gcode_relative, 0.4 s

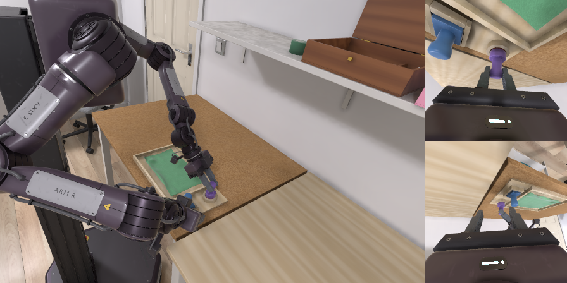R 234 -367 128, 59 41 -69, -58 81 -1, 59. L 383 -240 72, 36 -54 -76, 82 58 -2, 26. Base. Camera -13 -805 709, 46 70 -54, 87 -48 11

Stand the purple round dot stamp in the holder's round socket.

T2 G91 G1 X-0.3 Y-0.5 Z-9.6 A0.0 B0.0 C0.0 S0.0
